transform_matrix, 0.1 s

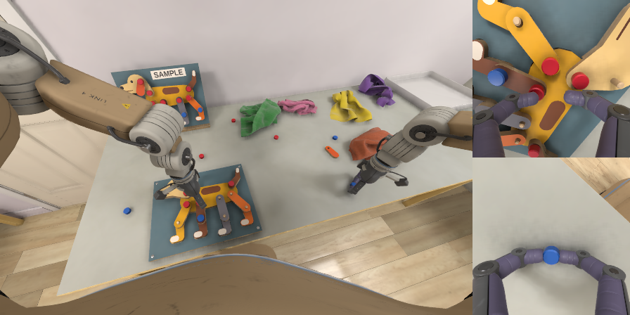R 366 -444 -1, 0 0 -100, -74 67 0, 14, tips 0 -16 129, 0 15 129. L 304 135 42, -1 -2 -100, 76 65 -2, 30, tips 0 24 130, 0 -23 130. Base. Head 0 53. Camera 95 -3 551, 60 0 -80, 0 -100 0
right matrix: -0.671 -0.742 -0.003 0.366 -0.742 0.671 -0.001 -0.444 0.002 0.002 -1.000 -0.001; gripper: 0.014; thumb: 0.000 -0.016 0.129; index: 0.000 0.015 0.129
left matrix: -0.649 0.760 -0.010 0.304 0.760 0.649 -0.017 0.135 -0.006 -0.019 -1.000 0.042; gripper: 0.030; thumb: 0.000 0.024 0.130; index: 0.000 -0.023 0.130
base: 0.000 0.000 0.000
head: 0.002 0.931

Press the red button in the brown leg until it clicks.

right matrix: -0.671 -0.742 -0.003 0.362 -0.742 0.671 0.000 -0.424 0.002 0.002 -1.000 0.017; gripper: 0.000; thumb: 0.000 -0.005 0.122; index: 0.000 -0.002 0.119
left matrix: -0.655 0.756 0.004 0.307 0.756 0.655 0.005 0.138 0.001 0.007 -1.000 0.050; gripper: 0.036; index: 0.000 -0.028 0.139
base: 0.000 0.000 -0.001
head: 0.004 0.931
